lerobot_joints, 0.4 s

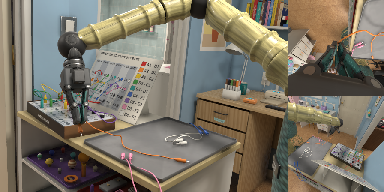R joints 126 36 43 96 -28 -70 78, 712 -149 946, -34 38 -86, -75 -66 1, 6. Torso joints 535. Base. Camera 329 594 1217, 25 -94 -23, -96 -27 8
{"j1.pos": 126.5, "j2.pos": 36.2, "j3.pos": 42.9, "j4.pos": 96.0, "j5.pos": -28.4, "j6.pos": -70.3, "j7.pos": 77.6, "grip.pos": 5, "t1.pos": 535.4, "forward.pos": 0.0, "left.pos": 0.0, "turn_left.pos": 0.0}

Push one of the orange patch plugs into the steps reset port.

{"j1.pos": 126.6, "j2.pos": 25.4, "j3.pos": 38.5, "j4.pos": 83.8, "j5.pos": -35.9, "j6.pos": -66.5, "j7.pos": 84.8, "grip.pos": 0, "t1.pos": 535.1, "forward.pos": 0.0, "left.pos": 0.0, "turn_left.pos": 0.0}
